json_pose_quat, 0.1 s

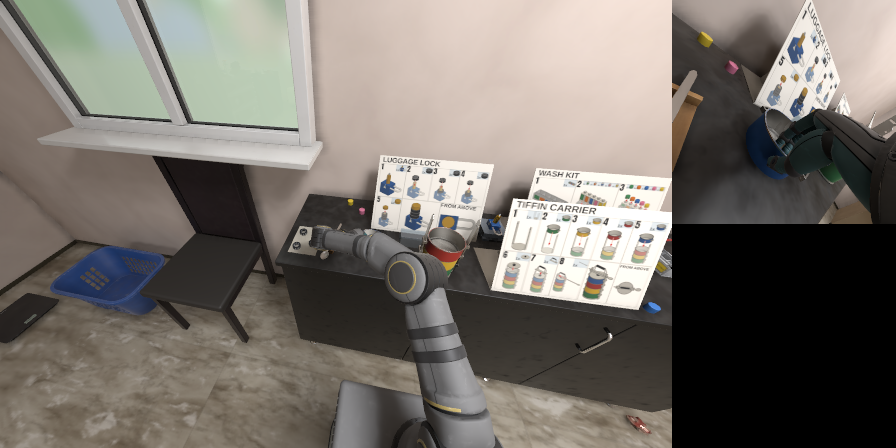R 595 189 46, 23 -23 -95, 67 -67 33, 13, tips 13 27 105, 18 52 106, 3 53 105. Base. Head 10 42. Camera 23 174 654, 74 13 -66, 17 -98 0
{"arm": {"position": [0.595, 0.189, 0.046], "rotation": [0.152, 0.910, 0.380, 0.064], "gripper": 0.013, "thumb": [0.013, 0.027, 0.105], "index": [0.018, 0.052, 0.106], "middle": [0.003, 0.053, 0.105]}, "base": [0.000, 0.000, 0.000], "head": [0.174, 0.726]}

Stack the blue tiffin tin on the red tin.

{"arm": {"position": [0.595, 0.189, 0.032], "gripper": 0.008, "thumb": [0.012, 0.027, 0.105], "index": [0.018, 0.051, 0.106], "middle": [0.003, 0.052, 0.105]}, "head": [0.173, 0.726]}
